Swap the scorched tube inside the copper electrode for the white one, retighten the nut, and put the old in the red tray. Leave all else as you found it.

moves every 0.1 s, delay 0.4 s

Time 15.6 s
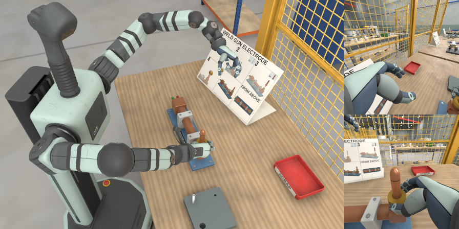C546 R531730429507564576600500491036t513515605i520564605m504563604r491534551e465654357 L558687485486568428402500519049t513492604i520430606m505429605r491466556e473665545

R500499500500488500500t501523494r500501499
Rt502532490i498483496m500486496r500501499
Rt503536487i498481495m499484495
Rt504539484i498479494m499482494r500501499
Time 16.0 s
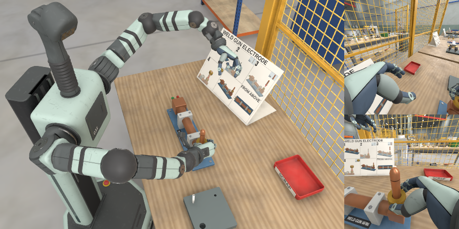C546 R531731429486564575598500519037t513515605i520564605m505564605r491535549e467658356 L558687486486568428402500519049t513492604i520430606m505429605r491466556e473665545

Rt504540484i498478494m500481494
hold
hold
R498499500t504538485i498479494m499482494
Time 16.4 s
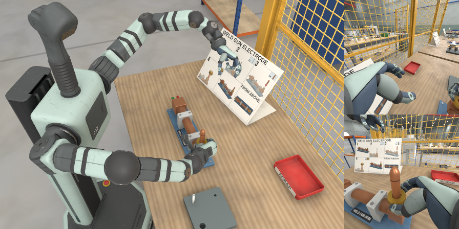C546 R531731429478565573596500529036t512515604i519564605m504564605r491536547e468660357 L558687486486568428402500519049t513492604i520430606m505429605r491466556e473665545

Rt504537486i499480495m499483495
Rt504535487i499481495m499484495
Rt504530490i499484496m500487496
Rt504529491
Rt502515497i499492499m500493499
